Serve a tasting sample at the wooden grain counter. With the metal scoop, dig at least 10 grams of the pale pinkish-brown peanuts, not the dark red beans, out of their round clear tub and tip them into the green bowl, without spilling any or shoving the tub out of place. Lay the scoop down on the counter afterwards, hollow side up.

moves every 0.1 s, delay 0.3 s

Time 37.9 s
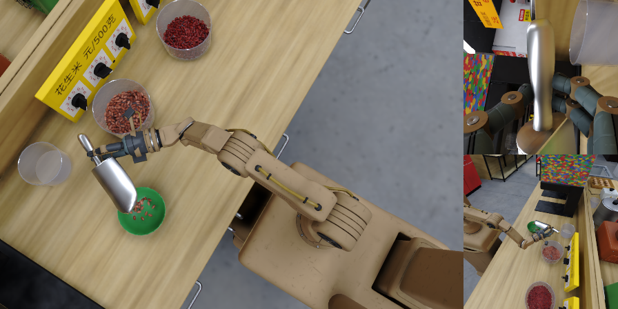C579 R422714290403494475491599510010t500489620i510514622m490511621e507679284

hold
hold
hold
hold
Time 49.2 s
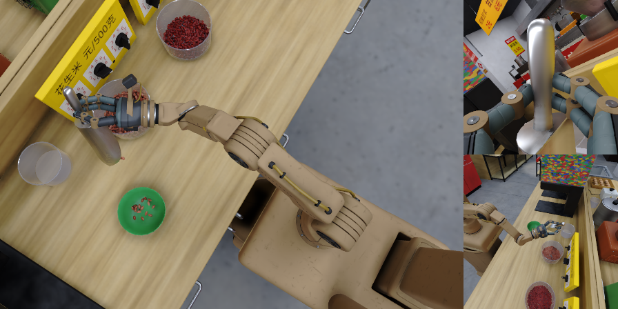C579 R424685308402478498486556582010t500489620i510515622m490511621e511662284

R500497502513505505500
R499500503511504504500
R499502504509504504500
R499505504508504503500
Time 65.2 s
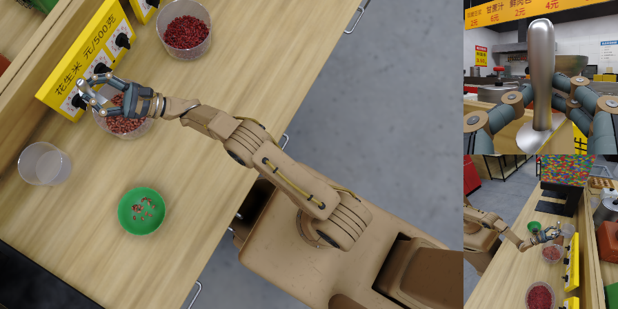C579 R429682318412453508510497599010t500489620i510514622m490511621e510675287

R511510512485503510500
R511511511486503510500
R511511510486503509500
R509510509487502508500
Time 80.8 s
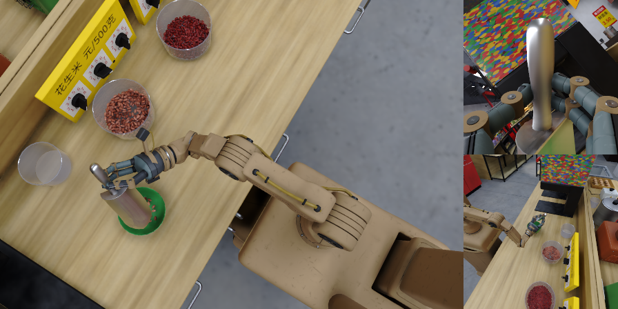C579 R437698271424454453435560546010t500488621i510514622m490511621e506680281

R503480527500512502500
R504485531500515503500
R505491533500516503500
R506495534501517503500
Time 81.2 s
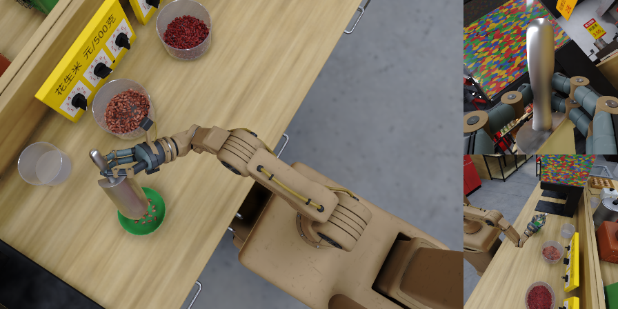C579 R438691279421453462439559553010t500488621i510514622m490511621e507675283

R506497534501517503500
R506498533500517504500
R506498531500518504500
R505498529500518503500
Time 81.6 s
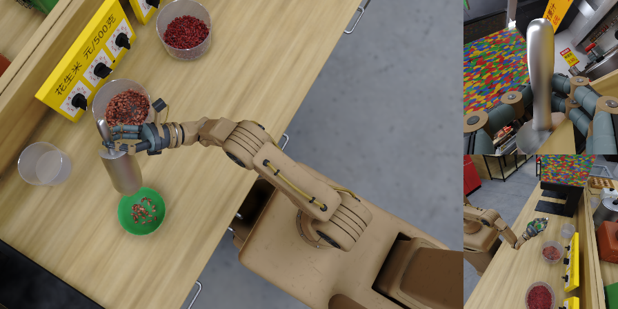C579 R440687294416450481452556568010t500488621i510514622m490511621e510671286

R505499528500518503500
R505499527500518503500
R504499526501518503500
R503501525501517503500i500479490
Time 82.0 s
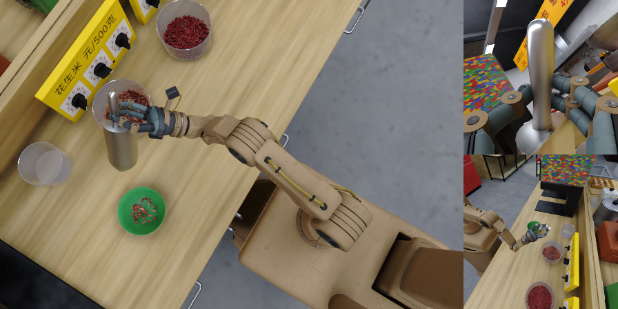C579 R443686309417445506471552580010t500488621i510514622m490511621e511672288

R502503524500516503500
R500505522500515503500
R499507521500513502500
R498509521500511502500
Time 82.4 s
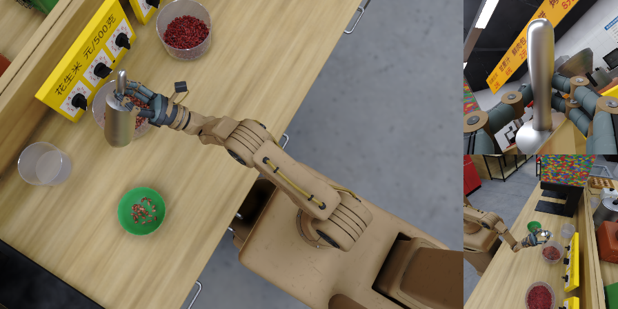C579 R444686319422442523488550586010t500489621i510514622m490511621e511674288

R497510520500511502500
R498509517499510502500
R498507513499508501500
R499504507
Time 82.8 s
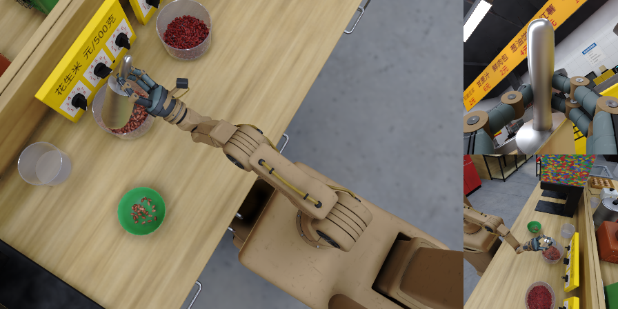C579 R444690329430438536502549587010t500489620i510514622m490511621e510682287

hold
R500500501
hold
hold
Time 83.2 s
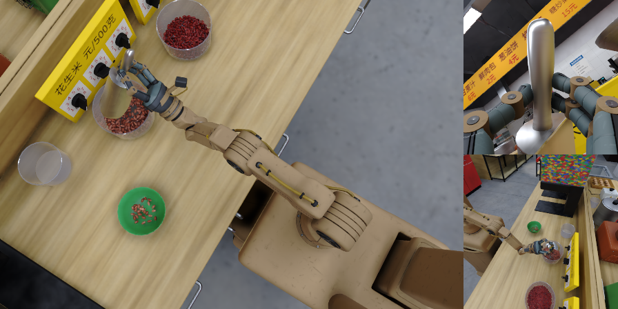C579 R444692333435438543510549586010t500489620i510514622m490511621e510689286

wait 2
R501501501
R500503501
R499503500
R497502497
R490501492
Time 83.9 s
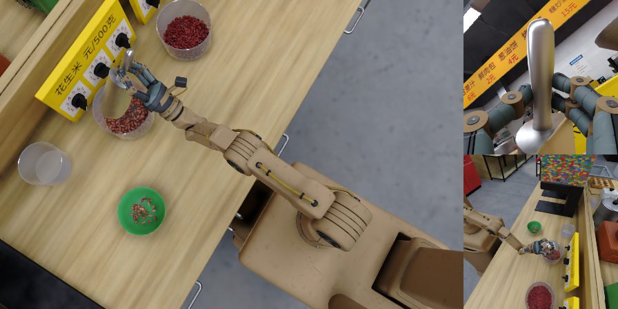C579 R443692333434438543510550586010t500489620i510514622m490511621e510690286

R483500487
R481499485
R482500486
R487501490500500500500
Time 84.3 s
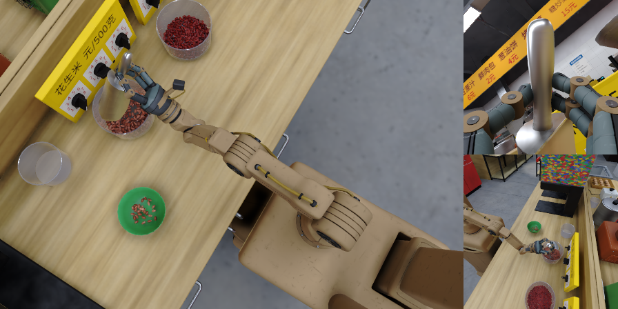C579 R441694331434438543510549586010t500489620i510514622m490511621e510692284

R493500495
R498496499
R502493502
R505489503502500499500
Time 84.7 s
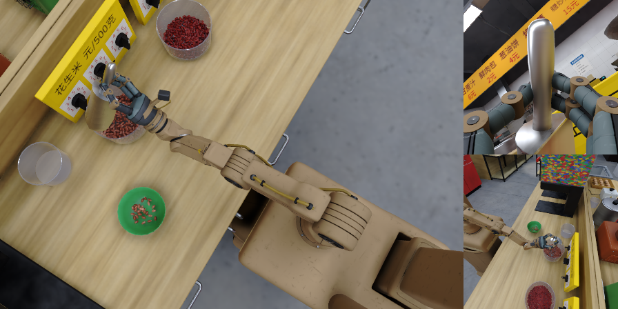C579 R433693325435438543510549586010t500489620i510514622m490511621e508699279

R508486503504499497500
R511484503507498495500
R513483502511498493500
R514483501513497492500
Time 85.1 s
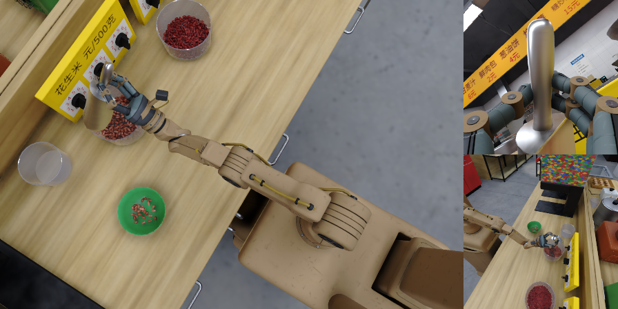C579 R434690325434438542510547587010t500489620i510514622m490511621e507689281

R513484499514497491500
R508487496515497490500
R501489494515496490500
R494491491515496490500
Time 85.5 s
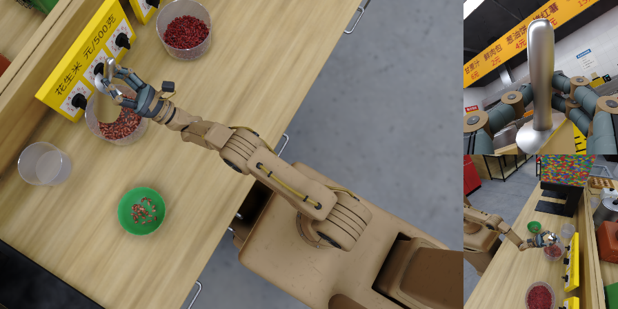C579 R438684325426440531512534593010t500489620i510514622m490511621e509679286

R490493489515497490500
R489494488515497491500
R489496488515497491500
R489498488515497490500
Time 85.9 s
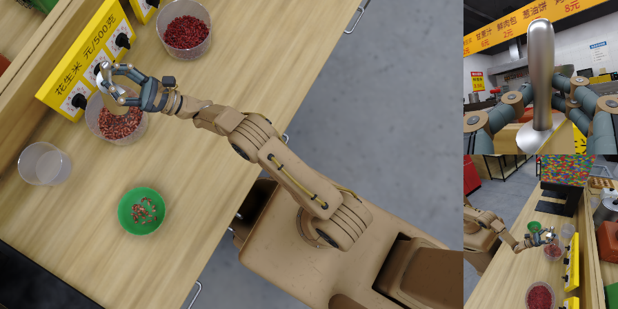C579 R438679321415449513510508599010t500489620i510514622m490511621e513668289

R489499487515497490500
R490501487514496490500
R490502487514496489500
R489503487515497489500
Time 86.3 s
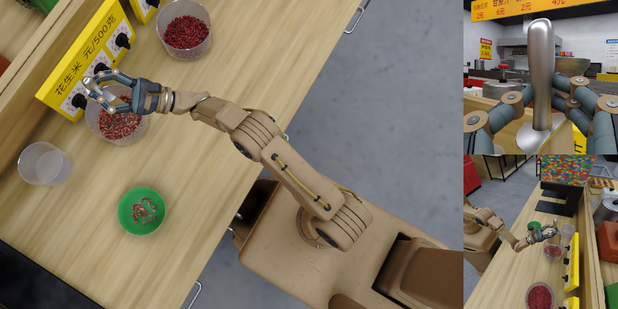C579 R433678316409460500506487599010t500489620i510514622m490511621e514665289

R489505486515497490500
R489507486514497490500
R490509487514497490500
R490510487515497490500
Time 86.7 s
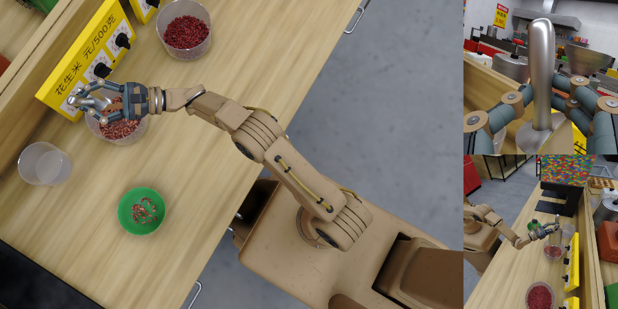C579 R428679310403476488497465594010t500489620i510514622m490511621e514661288

R490511487515497490500
R491512488514497490500
R492514489514497489500
R493514490514497489500
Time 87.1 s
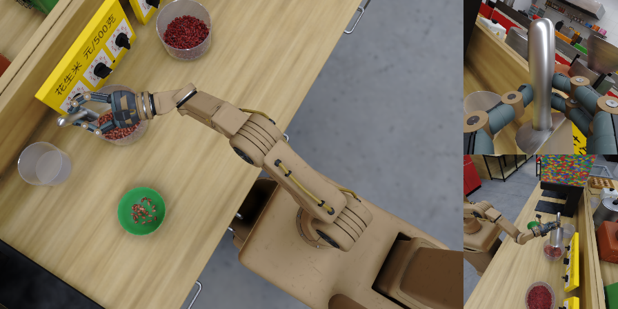C579 R423684303402495481486447583010t500489620i510514622m490511621e513659285

R494514491514497490500
R495514493513497492500
R496512495510498493500
R499506498505499496500
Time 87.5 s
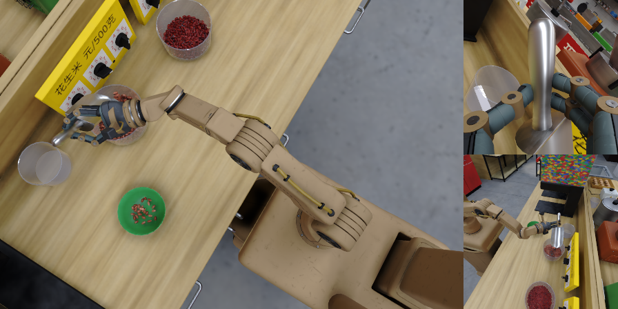C579 R418691297404518477471432568010t500489620i510514622m490511621e511658282

hold
R501500501501500500500
hold
hold
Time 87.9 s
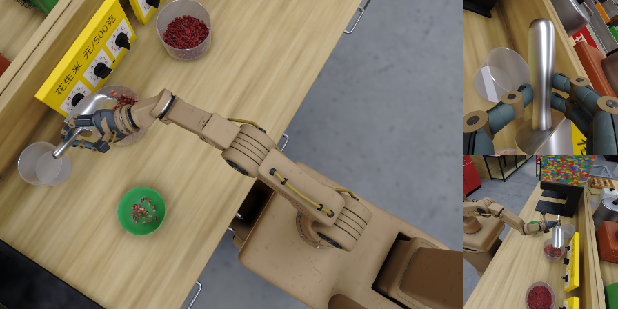C579 R417696295407528478464427558010t500489621i510514622m490511621e510658281

Ri500479491m500482491
hold
R500501502500502500500
R498505503500506500500
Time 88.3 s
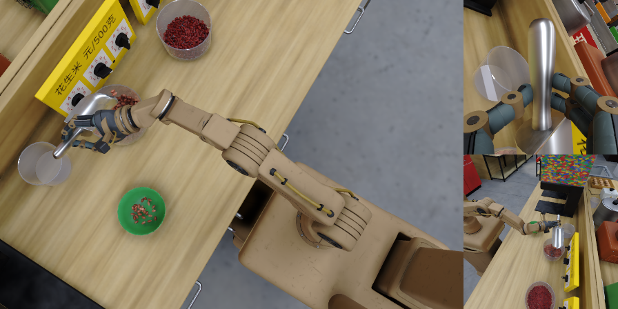C579 R416696295407529478464427558010t500489621i510514622m490511621e510658281

R495510504501510500500
R494514505502512499500
R495516506502513499500
R497517506501511499500
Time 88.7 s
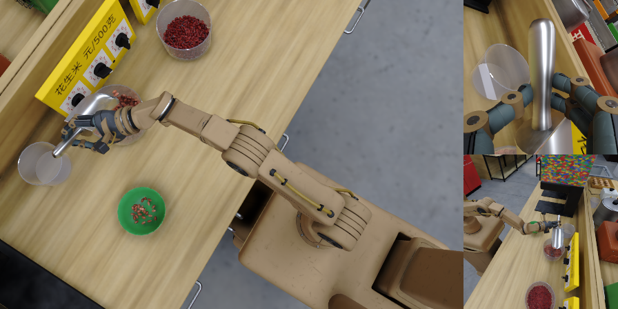C579 R416697296406528484468427560010t500489620i510514622m490511621e509658279

R499518506501507499500
R501517505501504500500
R503515505500502500500
R506511506
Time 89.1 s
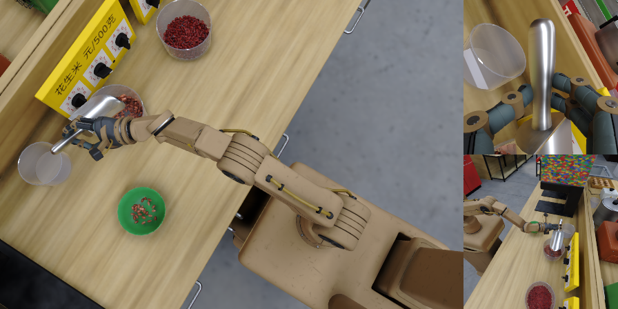C579 R413705299405530500477426563010t500489620i510514622m490511621e507660277

R508507507
R509504508
R509501508
R509500508
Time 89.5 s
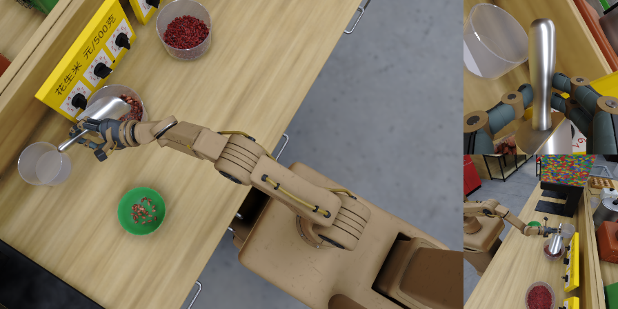C579 R415711301405530503478426563010t500489620i510514622m490511621e507663278

R509500508
R509499508
R508499508
R507500507
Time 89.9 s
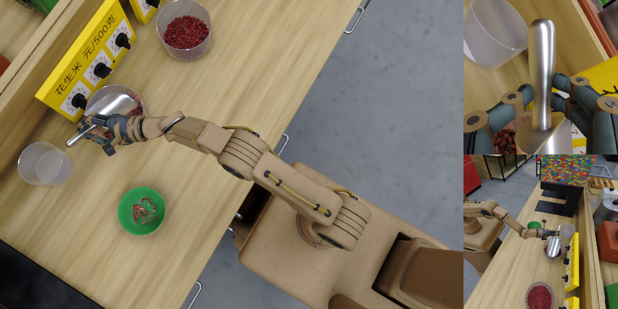C579 R419712304405530503478426563010t500489620i510514622m490511621e509662280

R505500506
R503499504
hold
hold
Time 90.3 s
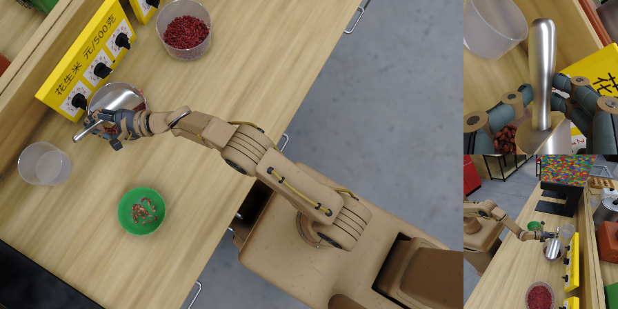C579 R422712306405530503478426563010t500489621i510514622m490511621e510661282

R501500500
hold
hold
hold
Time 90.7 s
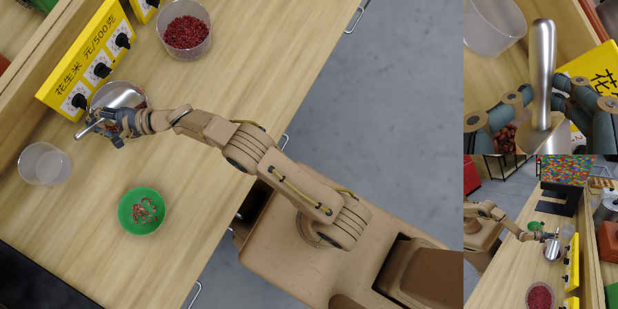C579 R422712307405530503478426563010t500489621i510515622m490511621e510661282

hold
hold
hold
hold
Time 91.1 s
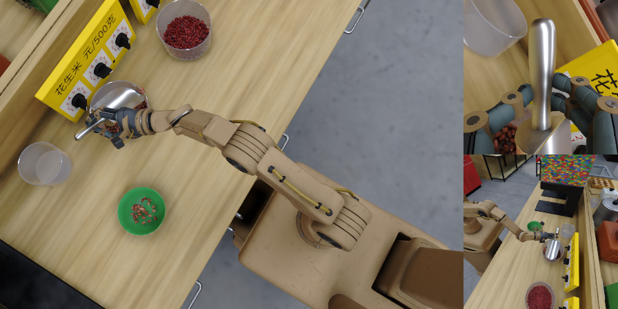C579 R422712307405530503478426563010t500489621i510514622m490511621e510661282

R500499500
R498497498
R497496496
R497495494
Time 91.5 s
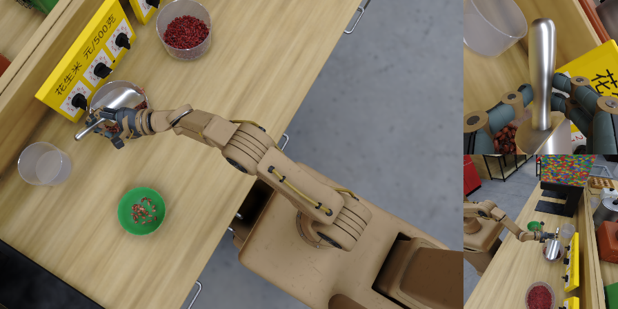C579 R422712307405530503478426563010t500489620i510514622m490511621e510661282

R496494493
R495493493
R495493494
R497494495
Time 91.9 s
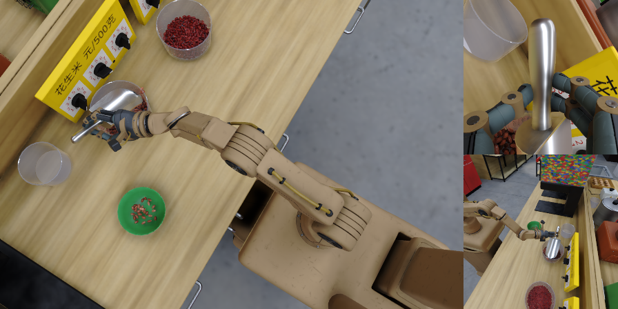C579 R421710305405530503478426563010t500489620i510514622m490511621e509660281

R499496497
R500498500
hold
hold
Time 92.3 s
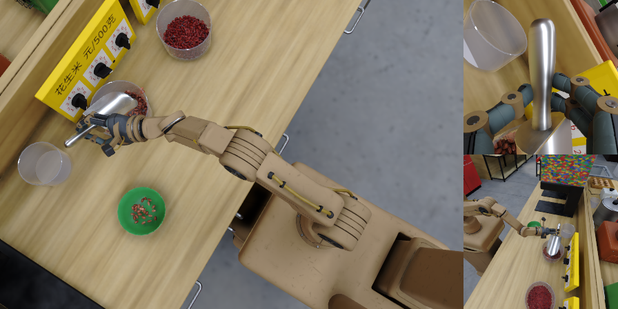C579 R418708302405530503478426563010t500489620i510514622m490511621e509658279

R503493499501499499500
R506486497502498497500
R514486495504497496500
R523491494505495494500
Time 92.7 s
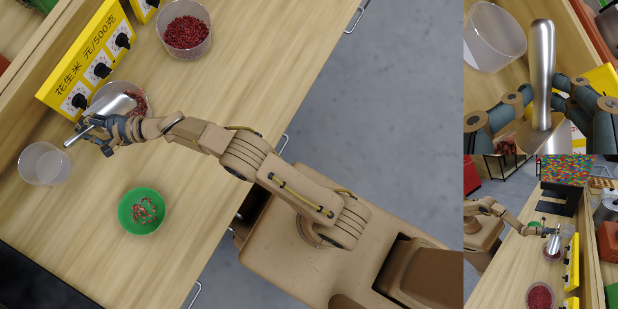C579 R418707302405530503478426563010t500489620i510514622m490511621e509658279

R533498495506494492500
R541506496507493491500
R546511495508492491500
R548515496508492490500
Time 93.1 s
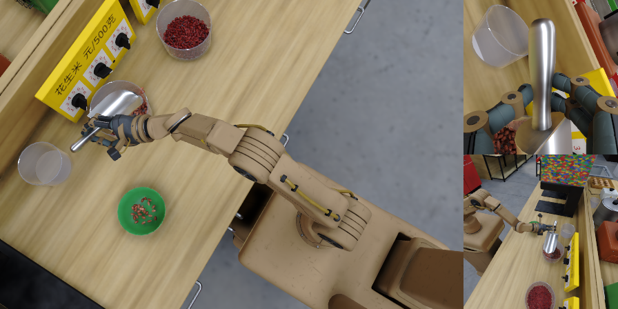C579 R428703299408539499467424556010t500489620i510514622m490511621e515647277

R546519496507492490500
R543524497507493491500
R539531498506494492500
R534535498505494492500
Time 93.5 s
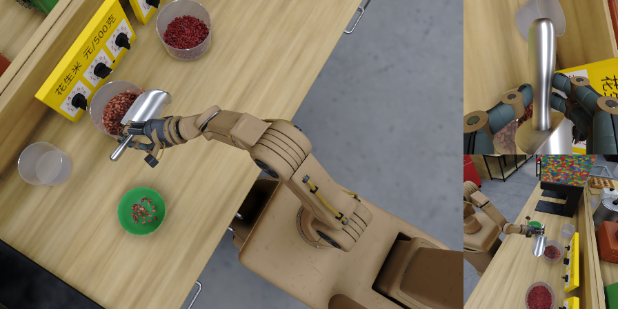C579 R448709296414552494451424542010t500489620i510514622m490511621e523639278

R526536498505495493500
R518534499504497495500
R510530500502498497500
R505527500501499498500
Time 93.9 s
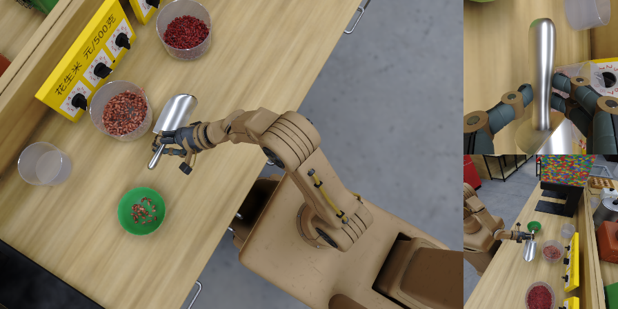C579 R463723294421561492440426531010t500489620i510514622m490511621e524641282

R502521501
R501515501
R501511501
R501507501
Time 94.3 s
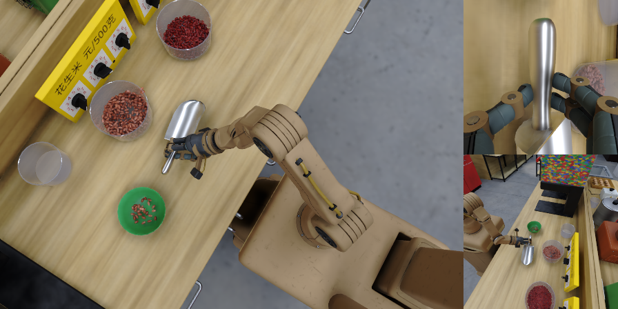C579 R466735294423563492438427529010t500489620i510514622m490511621e521649287

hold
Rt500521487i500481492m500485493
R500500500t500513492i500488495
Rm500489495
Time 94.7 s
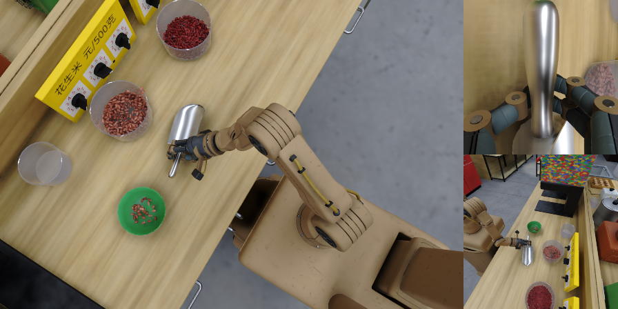C579 R466739294423563492438427529000t500500615i510504618m490503618e520652288

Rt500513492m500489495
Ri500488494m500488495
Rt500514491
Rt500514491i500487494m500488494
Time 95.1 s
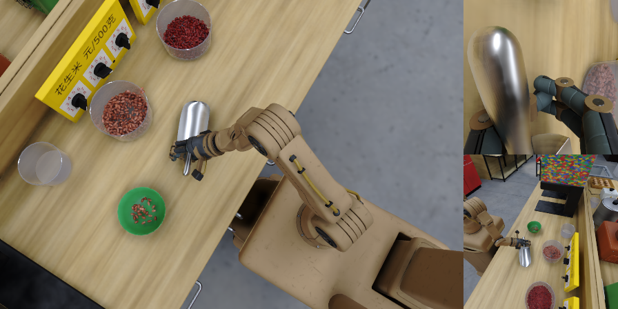C579 R466739294423563492438427529000t500502615i510501618m490501618e520652288

Rt500511494i500491496m500491496
R500499501t500505498i500496499m500496499
R500497501t500501499i500499500m500499500
Rt500497501i500503501m500503501
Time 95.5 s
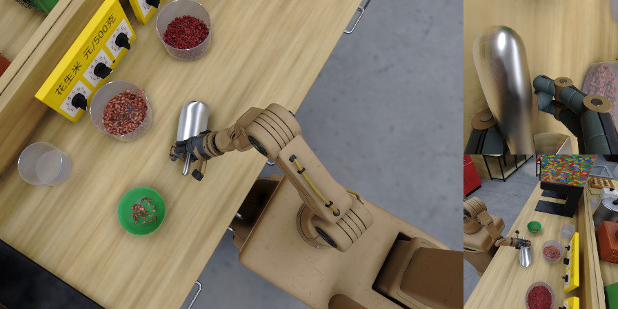C579 R466739294423563492438427529000t500503616i510501619m490500619e520652288

Rt500487503i500510502m500510503
Rt500480504i500516503m500516503
Rt500479504i500516503m500516503
Rt500483503i500510502
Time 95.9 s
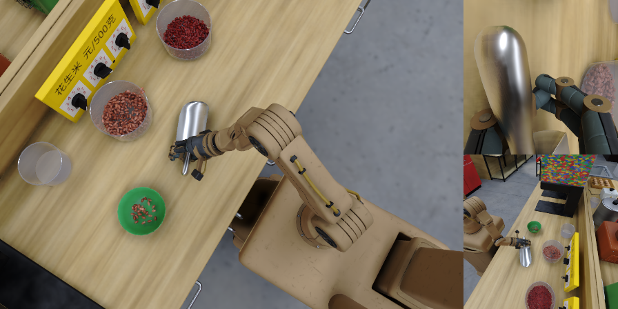C579 R466738294423563492438427529000t500500617i510503621m490503620e520651288

Rt500490502m500505501
Ri500501500
Rt500495501i500503500m500503500
R499499500498501497500
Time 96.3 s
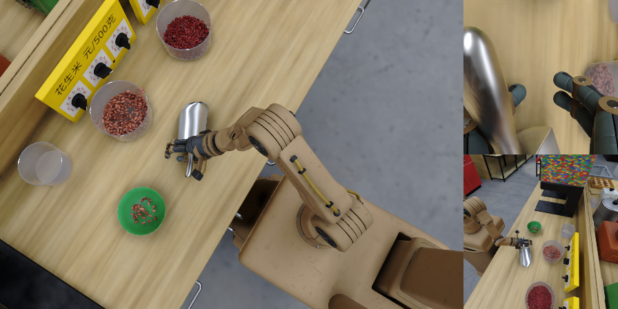C579 R466738294423563492438427529027t500477622i510518624m490519624e520651288

R498499500496503494500i500503500
R498499501495504492500t500495500i500503499m500503499
R498499501494505490500i500503499
R498499501492506488500t500493500i500505500m500505500
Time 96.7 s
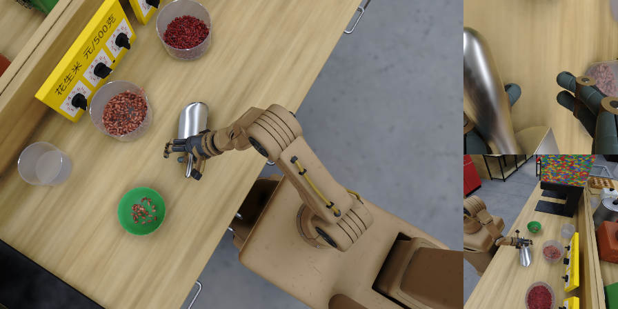C579 R465738294425565492436430531031t500475623i510520624m490521624e520651287

R498499501491507487500t500495500i500504500m500504500
R499500501490507488500t500493500i500506500m500506500
R500501501490507488500i500504500m500504500
R501501502491506489500t500496500i500504500m500504500
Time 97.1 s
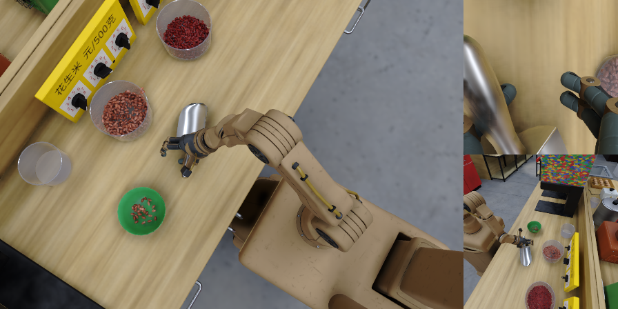C579 R465738294435575490429445543039t500470622i510524623m490524623e519648284

R502501501493505491500t500501500
R504501500495504494500t500503500
R504500499t500504500
hold
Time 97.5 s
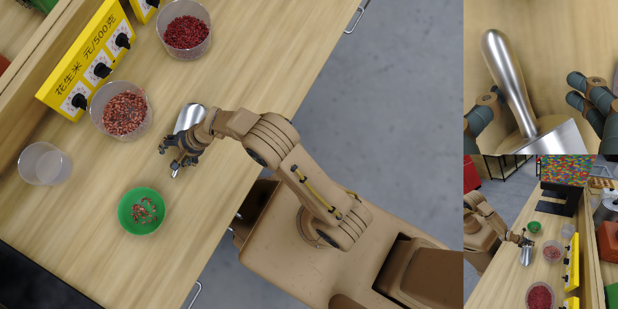C579 R465738294448584484426465557050t500465622i510529623m490529623e518648283

hold
hold
hold
R503498499
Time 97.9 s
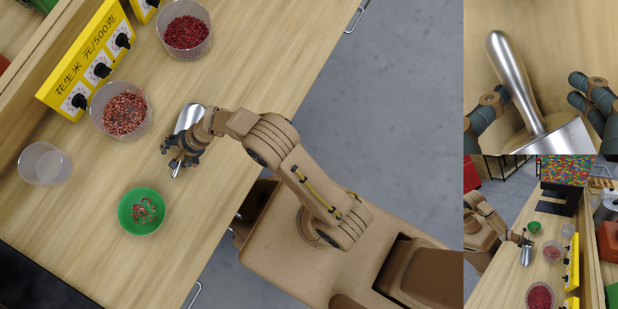C579 R466738294450585483426468559047t500468622i510530623m490530623e518647282

R506495498
R506488498
R505479499
R502469502500499501500
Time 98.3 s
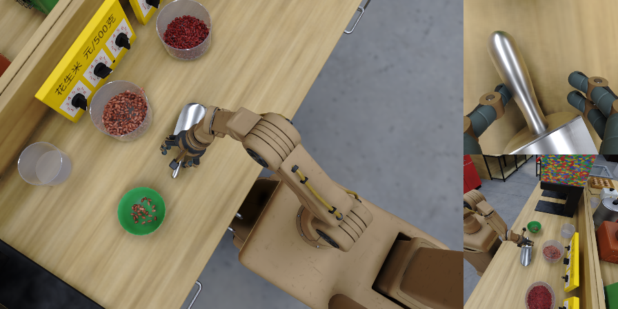C579 R467738293450585483426468559047t500468622i510530623m490530623e519647282

R501463506
R499465510499501500500
R497472512498505499500
R495484514499509499500
